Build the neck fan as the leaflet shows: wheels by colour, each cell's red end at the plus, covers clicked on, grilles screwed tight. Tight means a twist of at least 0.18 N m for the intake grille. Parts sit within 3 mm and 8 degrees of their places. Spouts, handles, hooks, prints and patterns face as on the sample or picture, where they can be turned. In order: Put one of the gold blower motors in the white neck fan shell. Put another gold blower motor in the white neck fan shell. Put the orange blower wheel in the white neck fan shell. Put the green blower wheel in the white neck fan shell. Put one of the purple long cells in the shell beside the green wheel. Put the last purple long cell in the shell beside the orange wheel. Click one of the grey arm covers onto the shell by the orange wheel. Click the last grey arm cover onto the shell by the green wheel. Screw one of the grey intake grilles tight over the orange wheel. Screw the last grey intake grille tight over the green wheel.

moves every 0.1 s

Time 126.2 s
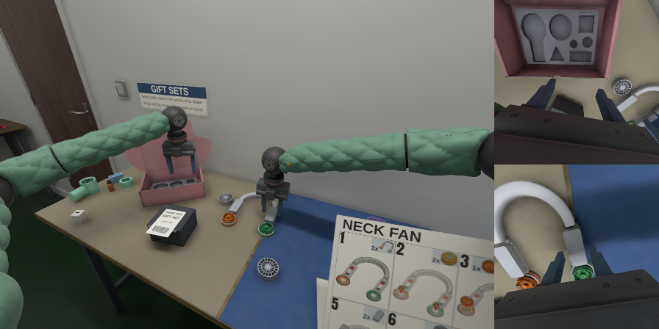C527 R523630403500600500593500464047e616535326 L436604434500600500600500507076e347569347

R501504499
R500507499
R500508499
R500507499
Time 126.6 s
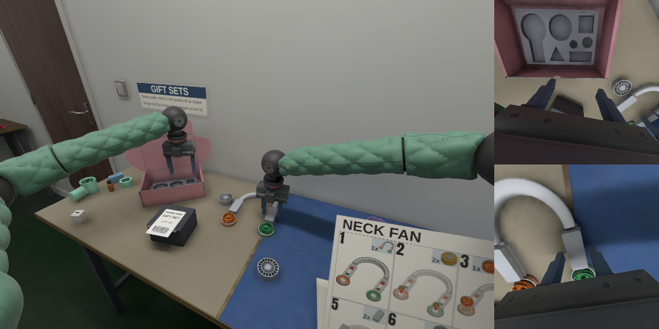C527 R523634403500600500593499464047e616537326 L436605434500600500600500507076e347569347

R501504499
hold
hold
R500499499501500501460
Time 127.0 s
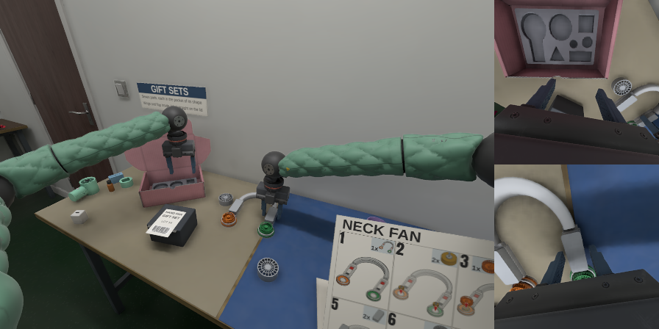C527 R523634403500600500593500464047e616538326 L436605434500600500600500507076e347569347

R500499499501500501460
R500498498500500500460
R500498498500500500464
hold
hold
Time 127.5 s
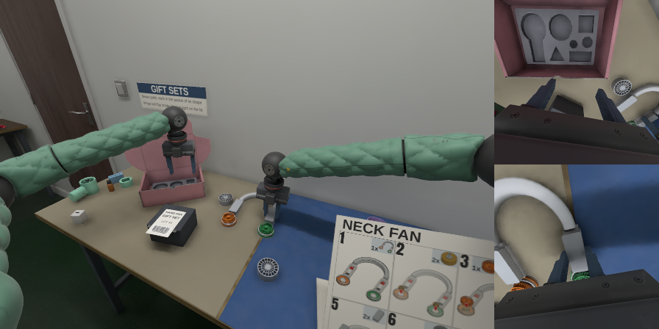C527 R523635403500600500593500464031e616538326 L436605434500600500600500507076e347569347

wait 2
R501497499
R501495499
Re492500504
R500497498500500500500
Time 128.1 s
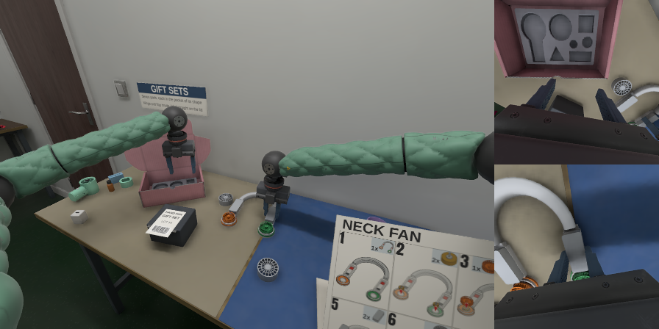C527 R523634403500600500593500464031e616537326 L436605434500600500600500507076e347569347

hold
R501498499
hold
hold
hold
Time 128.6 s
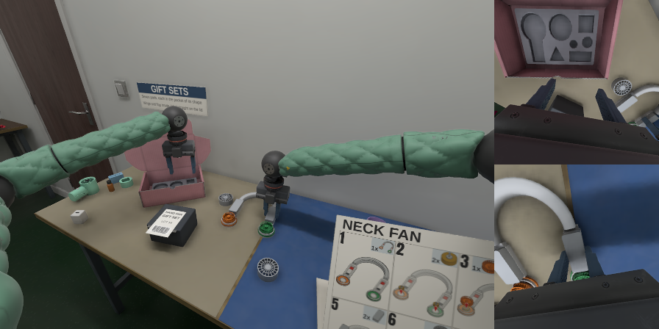C527 R523634403500600500593500464031e615536326 L436605434500600500600500507076e347569347

R500499499
R500501499500500500510
hold
hold
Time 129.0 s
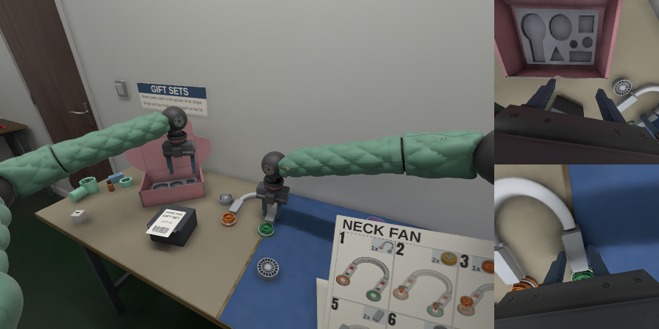C527 R523634403500600500593500464041e615536326 L436605434500600500600500507076e347569347

hold
hold
hold
R500491498 L508501498500496500500
R501483498 L517504498500492500500
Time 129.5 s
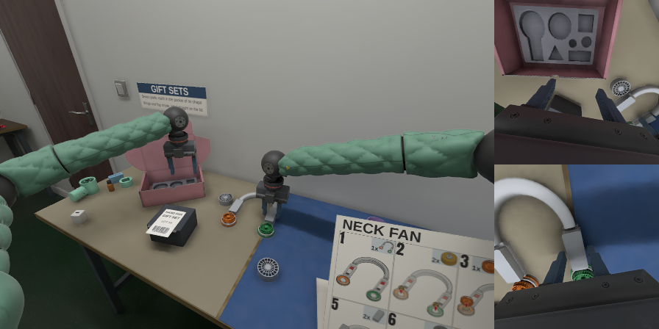C527 R523632403500600500593500464041e615536326 L438606434500600500599500511076e347569347

R503472499 L529508497500489500500
R506464500 L539511496500488500500
R515460501 L547515495500487500500
R526463502 L550517495501487500500
